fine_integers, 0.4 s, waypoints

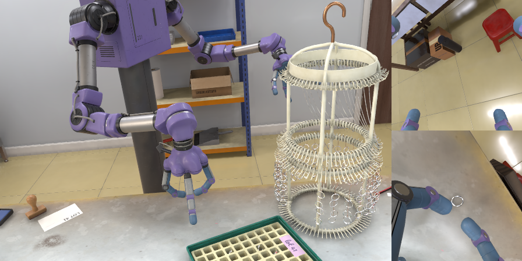R 525 -472 792, 0 0 -100, 84 55 0, 25, tips 0 -23 162, 144 0 159, 0 22 162, -143 0 160. L 668 327 898, 54 -55 -64, -72 -70 -1, 195, tips 0 110 179, 110 0 179, 0 -110 179, -110 0 179. Camera 1049 -1260 1458, -47 78 -42, 88 47 -11
52516,-47243,79236,-14893,-27614,1,2541,0,-2251,16241,14400,-14,15944,29,2250,16234,-14337,-11,15994,66812,32660,89785,23752,-10144,11289,19540,0,10979,17881,10987,4,17877,6,-10987,17877,-10987,1,17877

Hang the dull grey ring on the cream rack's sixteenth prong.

52499,-47191,75666,-15041,-27601,24,2555,0,-2260,16241,14622,-14,15731,29,2260,16229,-14706,-11,15632,66806,32659,89774,23751,-10145,11284,19540,0,10979,17881,10987,4,17877,6,-10987,17877,-10987,1,17877
